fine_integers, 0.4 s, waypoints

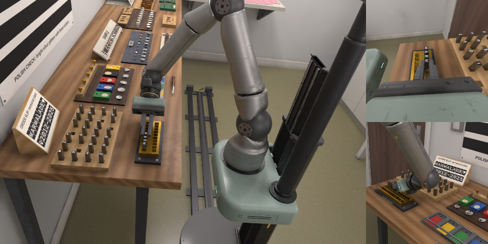R 394 11 52, 1 87 -50, 100 -1 0, 11. Base. Camera 351 772 687, -8 -79 -60, -99 1 11
39409,1080,5182,-15911,-15748,-9180,1084,0,0,0

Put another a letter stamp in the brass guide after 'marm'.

39398,1084,4981,-15914,-15757,-9179,2584,2,-21,0
